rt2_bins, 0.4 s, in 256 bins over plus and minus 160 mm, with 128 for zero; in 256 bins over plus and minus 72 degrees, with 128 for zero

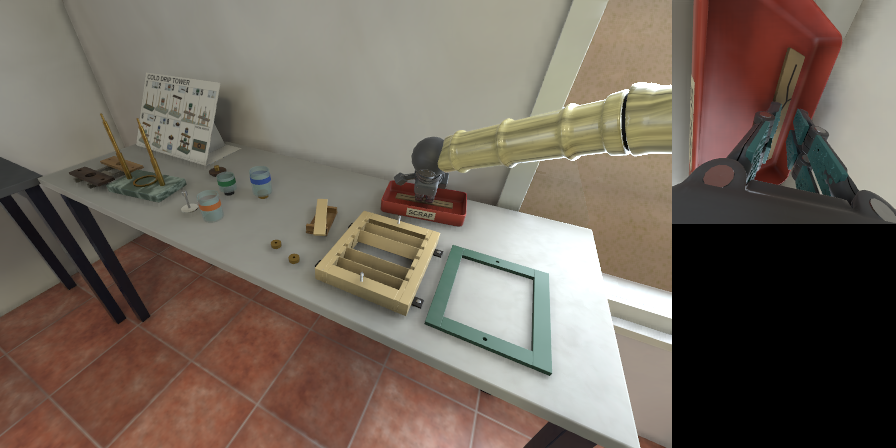R 947 -85 44, 64 -9 -76, 75 -12 65, 19. Base. Camera 136 17 498, 79 16 -59, 20 -98 0

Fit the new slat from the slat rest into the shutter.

0 114 133 166 131 131 126 146 128 128 128
